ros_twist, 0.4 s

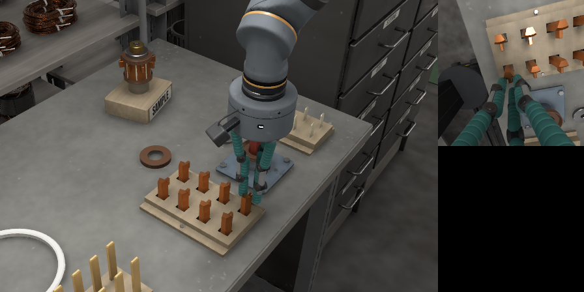R 518 214 52, 0 0 -100, 91 42 0, 16. Camera 247 849 689, 37 -69 -62, -86 -50 4

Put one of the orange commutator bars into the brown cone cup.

twist: {linear: {x: 0.001, y: 0.000, z: -0.004}, angular: {x: 0.02, y: 0.01, z: -0.01}}
gripper: {position: 0.000}
